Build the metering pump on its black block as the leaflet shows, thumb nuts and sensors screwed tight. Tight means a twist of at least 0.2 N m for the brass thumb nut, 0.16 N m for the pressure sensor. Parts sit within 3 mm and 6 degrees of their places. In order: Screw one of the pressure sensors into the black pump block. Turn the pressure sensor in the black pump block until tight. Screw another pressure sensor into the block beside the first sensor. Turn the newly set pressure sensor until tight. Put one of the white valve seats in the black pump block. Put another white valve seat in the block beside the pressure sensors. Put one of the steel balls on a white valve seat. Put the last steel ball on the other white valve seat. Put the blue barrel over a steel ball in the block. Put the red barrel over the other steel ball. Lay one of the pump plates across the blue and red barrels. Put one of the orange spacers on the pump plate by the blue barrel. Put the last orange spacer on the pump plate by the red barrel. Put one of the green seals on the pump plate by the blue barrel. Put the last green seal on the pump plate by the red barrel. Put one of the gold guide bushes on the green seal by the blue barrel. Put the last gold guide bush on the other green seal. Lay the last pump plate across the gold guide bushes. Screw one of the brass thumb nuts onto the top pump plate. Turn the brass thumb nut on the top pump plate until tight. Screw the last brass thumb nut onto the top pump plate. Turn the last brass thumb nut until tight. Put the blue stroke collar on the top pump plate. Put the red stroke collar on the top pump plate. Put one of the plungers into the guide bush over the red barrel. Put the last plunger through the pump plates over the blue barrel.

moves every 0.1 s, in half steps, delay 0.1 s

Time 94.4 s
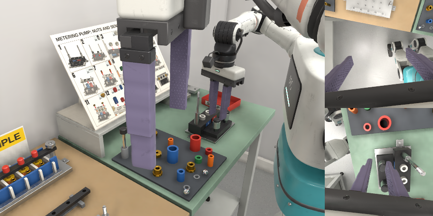C529 R544614444500600501440499580033e579547507 L500549325500600500530500595128e538517270

R484506403498526500500e407472438
R476508405498526500500
R470510406498526500500
R467512413498524500500
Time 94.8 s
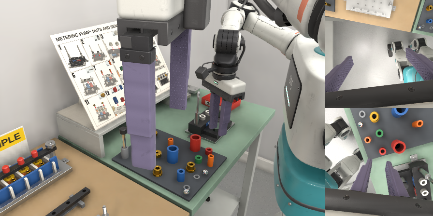C529 R539615423500600501457499590033e558542492 L500549325500600500530500595128e538517270

R469516422498522500500
R470518439498518502500
R475518452498514502500
R482516469498508500500
